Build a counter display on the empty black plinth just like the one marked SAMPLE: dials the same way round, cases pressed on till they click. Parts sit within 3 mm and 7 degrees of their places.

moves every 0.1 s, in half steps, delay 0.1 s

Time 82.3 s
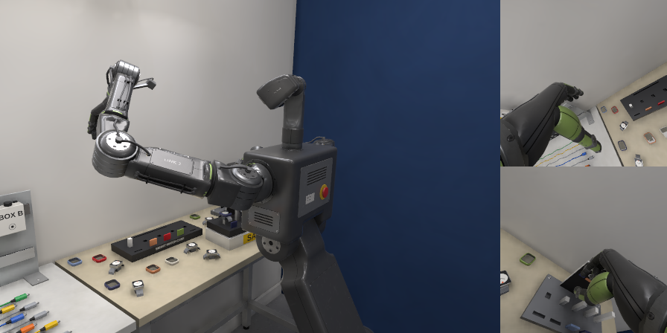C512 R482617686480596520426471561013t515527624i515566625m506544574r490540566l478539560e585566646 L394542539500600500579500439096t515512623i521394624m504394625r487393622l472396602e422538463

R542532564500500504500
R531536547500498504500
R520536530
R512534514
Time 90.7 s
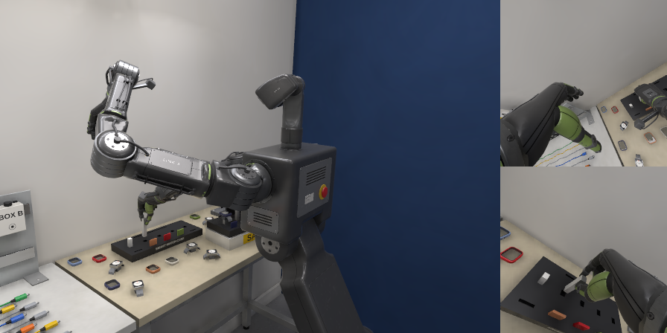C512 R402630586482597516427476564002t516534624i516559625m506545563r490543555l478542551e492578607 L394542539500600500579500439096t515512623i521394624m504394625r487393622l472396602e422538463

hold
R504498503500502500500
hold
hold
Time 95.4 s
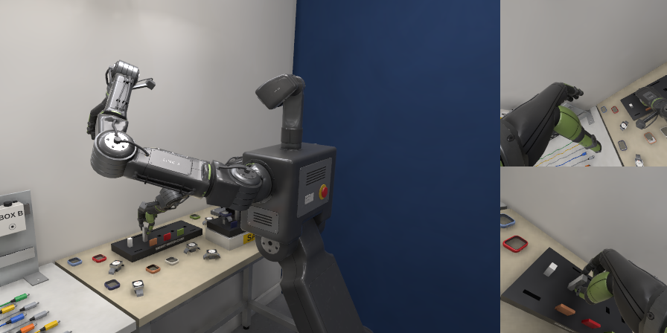C512 R403639587485598515424479562012t515528624i515565625m507544565r490542558l478541553e493581606 L393542539500600500579500439096t515512623i521394624m504394625r487393622l472396602e422538463

Rr500500504l501500503
Rm500501504r500500502l500500503
Rm500501503r500500502l500500502
Rm500500502
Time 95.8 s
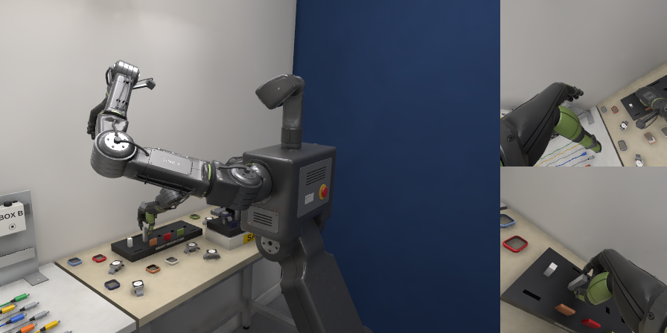C512 R403639587485598515424479562014t515527624i516566625m507544571r490541563l478540557e493581606 L393542539500600500579500439096t515512623i521394624m504394625r487393622l472396602e422538463

Rm500500502r500500502
R503496501r500500502l501500501
R503486501m500500502
R503476501
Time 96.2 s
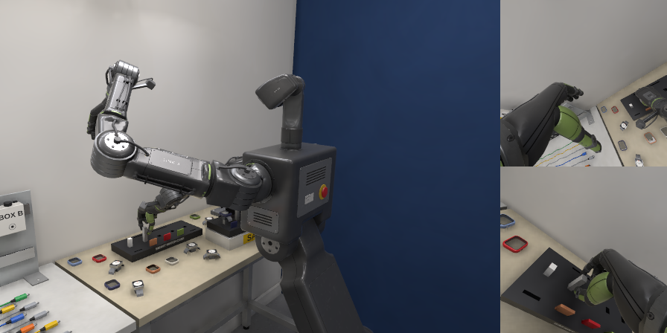C512 R403638587485598515425479562014t515527624i516566625m507544573r490541565l479540559e493581606 L393542539500600500579500439096t515512623i521394624m504394625r487393622l472396602e422538463

R504468500l500499501
R505466502
R506474503
R510484511499504498500e502500504
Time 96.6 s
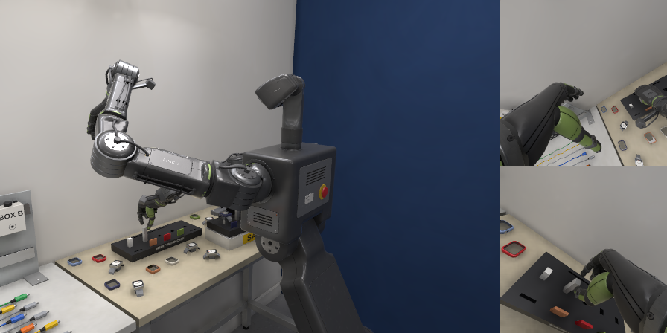C512 R403632587485598515425479562014t515527624i516566625m507544574r490541566l479539560e493577608 L393542539500600500579500439096t515512623i521394624m504394625r487393622l472396602e422538463

R527490531499510498500e513504520
R545494556496518497500
R559496575495524496500
R567498585495530496500
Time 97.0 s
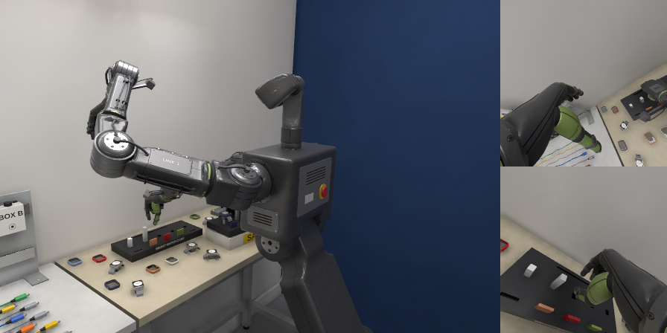C512 R413631600489598514434482573014t515527624i516566625m507544574r490541566l479539560e498577616 L393542539500600500579500439096t515512623i521394624m504394625r487393622l472396602e422538463

R568500588493534495500
R568502587493536495500
R568502587493538495500e542508541
R568502587491540496500
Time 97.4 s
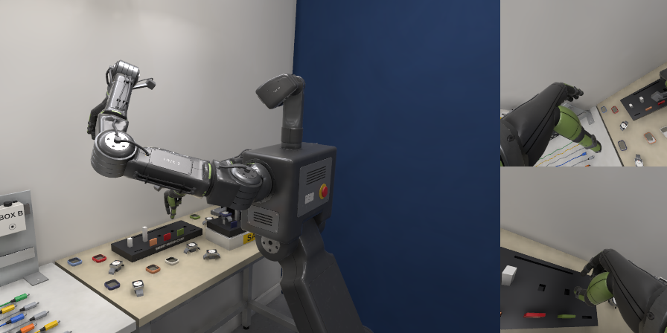C512 R425631616495599511453488587014t515527624i516566625m507544574r490541566l479539560e507578627 L393542539500600500579500439096t515512623i521394624m504394625r487393622l472396602e422538463

R568502588490542494500
R568500588491544496500
R568500588489544497500
R568500588490544498500
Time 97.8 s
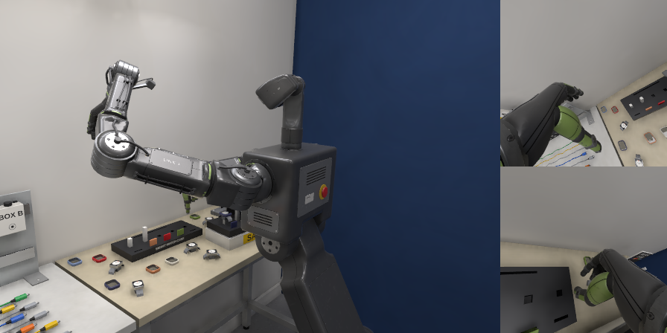C512 R440632635500600504483496598014t515527624i516566625m507544574r490541566l479539560e517578635 L393542539500600500579500439096t515512623i521394624m504394625r487393622l472396602e422538463

R569502590490544498500
R568502588491544500500
R570502587489544501500e545508522
R570502587489542501500
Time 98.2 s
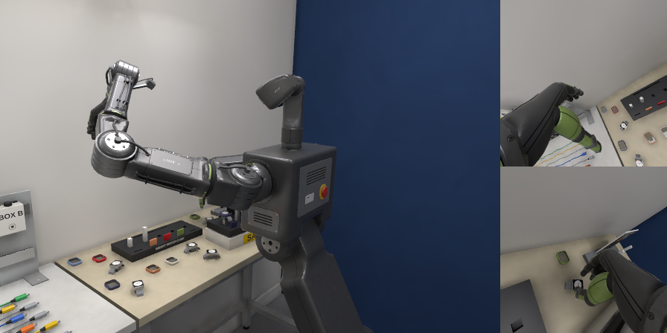C512 R454633654500600497515503599014t515527624i516566625m507544574r490541566l479539560e527578640 L393542539500600500579500439096t515512623i521394624m504394625r487393622l472396602e422538463

R570502587492540502500
R568500588493540504500
R570500587493538504500
R569502586493534504500
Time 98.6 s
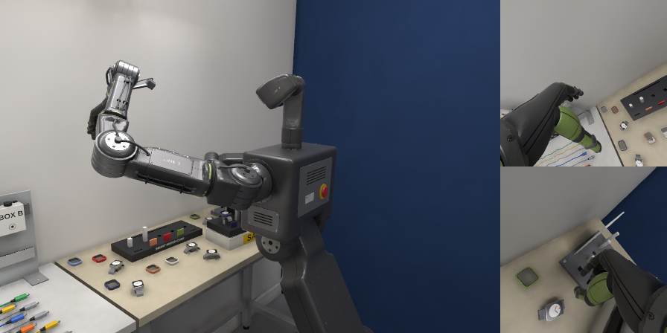C512 R469633672496599491543510590014t515527624i516566625m507544574r490541566l479539560e536578644 L394542539500600500579500439096t515512623i521394624m504394625r487393622l472396602e422538463

R565502581495530503500
R558502573495526503500
R545504556497518504500
R533508537499512503500
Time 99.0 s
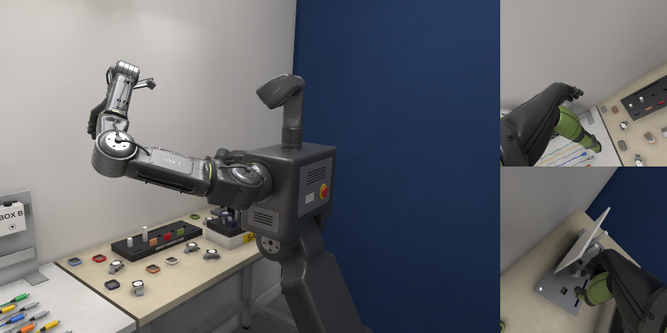C512 R481634688491599488559515579014t515527624i516566625m507544574r490541566l479539560e542577646 L394542539500600500579500439096t515512623i521394624m504394625r487393622l472396602e422538463

R519508519
R508506507500504500500
R502510499
R501512497
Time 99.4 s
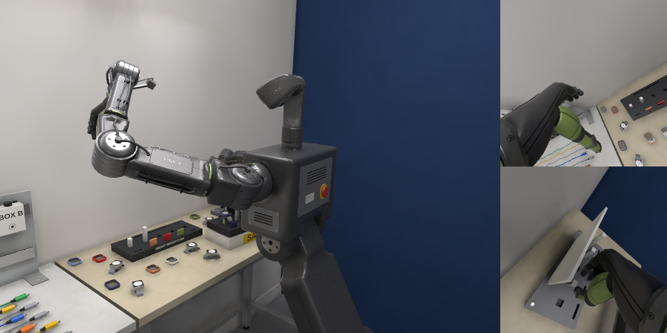C512 R483637691490599488562516577014t515527624i516566625m507544574r490541566l479539560e543578646 L394542539500600500579500439096t515512623i521394624m504394625r487393622l472396602e422538463

R501508497
hold
hold
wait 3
R501496497
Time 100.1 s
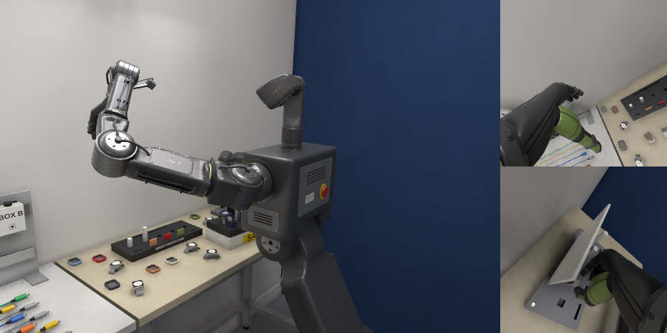C512 R483638691491599488562515577014t515527624i516566625m507544574r490541566l479539560e542579646 L394542539500600500579500439096t515512623i521394624m504394625r487393622l472396602e422538463

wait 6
R500504496500498500500
R499512494
R502520495500498500500
R504522498
